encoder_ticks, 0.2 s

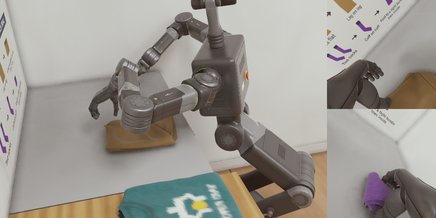R joints 104 46 -108 120 42 -64 83, 514 -135 818, 10 1 -100, 99 14 10, 68, tips 15 3 124, 21 86 125, 4 85 126, -12 85 121, -27 87 110. L joints 118 66 -97 132 66 -87 82, 442 259 932, 0 0 -100, -96 -27 0, 56, tips 15 -11 124, 21 -83 125, 4 -83 125, -13 -83 122, -28 -85 109. Torso joints 191. Base. Camera -231 1507 1746, 28 -82 -50, -95 -30 -5
3231,2568,816,3416,2523,1324,2990,68,15,3,124,21,86,125,4,85,126,-12,85,121,-27,87,110,3388,2798,944,3555,2801,1059,2982,56,15,-11,124,21,-83,125,4,-83,125,-13,-83,122,-28,-85,109,191,0,0,2048

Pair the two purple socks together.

3228,2568,814,3417,2517,1324,2993,52,16,21,124,21,79,125,4,81,125,-12,80,122,-27,81,110,3388,2798,945,3555,2801,1058,2982,56,15,-11,124,21,-82,125,4,-83,125,-13,-83,122,-28,-85,109,191,0,0,2048
